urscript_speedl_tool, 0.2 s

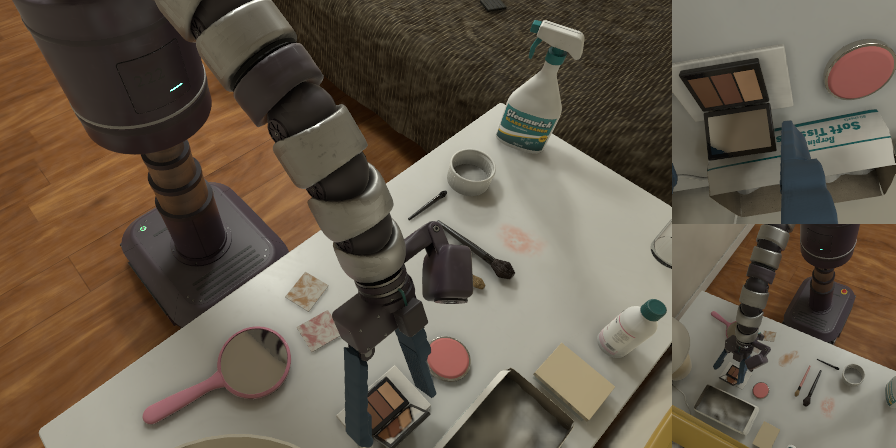R 120 676 209, 33 86 -40, 77 0 64, 100. Camera 745, 0 81 59, 100 0 0

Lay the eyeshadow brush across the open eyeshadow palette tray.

speedl(in_tool([0.039, 0.002, -0.118, 0.01, 0.24, 0.00]), a=5)
rq_move(36)
